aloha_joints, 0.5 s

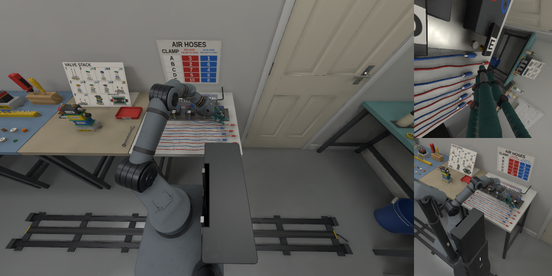R joints 40 67 56 70 -73 63 -59, -161 -550 905, -70 -1 -71, -35 -87 35, 22. Torso joints 716. Base. Head -89 52. Camera -59 94 1543, 1 -62 -79, -100 -1 0
[0.691, 1.169, 0.981, 1.220, -1.277, 1.106, -1.038, 0.17, 0.716, 0.000, 0.000, 0.000, -1.560, 0.908]

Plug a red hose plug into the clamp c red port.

[0.770, 1.144, 1.041, 1.162, -1.288, 1.070, -1.044, 0.17, 0.716, 0.000, 0.000, 0.000, -1.559, 0.908]
